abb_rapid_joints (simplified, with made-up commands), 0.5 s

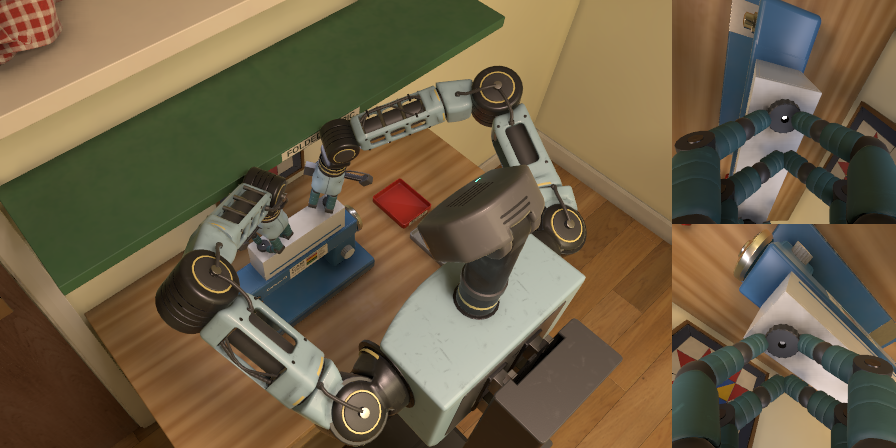R joints 113 28 -116 98 99 -66 -66, 515 -80 275, 21 5 -98, -66 75 -10, 21, tips 19 -20 131, 19 17 130, -19 6 126, -19 -5 126. L joints 124 22 -128 98 -67 56 78, 508 75 277, 18 -8 -98, 95 27 15, 15, tips 18 13 128, 19 -18 130, -19 -5 127, -19 5 127. Torso joints 768. Base. Camera -140 444 1349, 44 -38 -81, -65 -76 0
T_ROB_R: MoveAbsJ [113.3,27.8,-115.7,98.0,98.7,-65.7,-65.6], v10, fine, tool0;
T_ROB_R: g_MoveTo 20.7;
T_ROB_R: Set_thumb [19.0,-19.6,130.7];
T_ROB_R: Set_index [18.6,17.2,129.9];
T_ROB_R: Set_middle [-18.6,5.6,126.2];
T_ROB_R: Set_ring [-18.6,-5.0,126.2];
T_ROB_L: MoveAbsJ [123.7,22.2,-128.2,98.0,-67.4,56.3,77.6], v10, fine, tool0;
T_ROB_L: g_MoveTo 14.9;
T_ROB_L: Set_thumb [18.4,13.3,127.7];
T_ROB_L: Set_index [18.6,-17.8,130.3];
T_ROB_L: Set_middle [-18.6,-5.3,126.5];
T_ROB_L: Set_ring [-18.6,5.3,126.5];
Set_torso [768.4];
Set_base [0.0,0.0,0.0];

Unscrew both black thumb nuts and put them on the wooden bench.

T_ROB_R: MoveAbsJ [109.1,29.3,-110.8,97.8,100.6,-70.3,-139.5], v40, fine, tool0;
T_ROB_R: g_MoveTo 5.7;
T_ROB_R: Set_thumb [18.7,1.1,121.9];
T_ROB_R: Set_index [18.6,-12.4,114.5];
T_ROB_R: Set_middle [-18.6,-10.4,117.2];
T_ROB_R: Set_ring [-18.6,10.0,117.1];
T_ROB_L: MoveAbsJ [125.5,19.9,-131.6,97.4,-70.3,55.8,151.9], v40, fine, tool0;
T_ROB_L: g_MoveTo 0.0;
T_ROB_L: Set_thumb [18.4,-0.5,122.1];
T_ROB_L: Set_index [18.6,12.1,115.3];
T_ROB_L: Set_middle [-18.6,10.6,117.5];
T_ROB_L: Set_ring [-18.6,-10.7,117.5];
Set_base [-0.2,-0.2,0.0];
